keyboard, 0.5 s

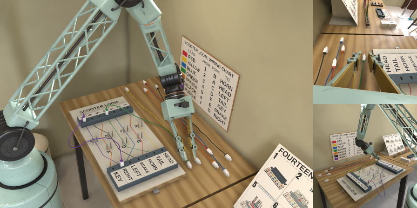R 170 975 974, 24 70 -67, -94 0 -34, 27. Camera 1029, 2 59 81, 100 -4 0

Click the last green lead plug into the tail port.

> f22 k1 e1
